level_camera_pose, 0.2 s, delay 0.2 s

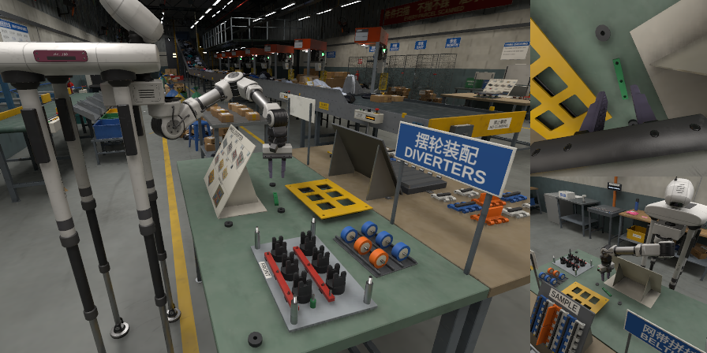R 43 412 1085, 0 100 0, -100 0 -4, 36. Base. Camera 534, 0 36 93, 100 1 0
R511603521500600500400500496036 B500500500

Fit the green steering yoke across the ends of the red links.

R511615521501600501400501497036
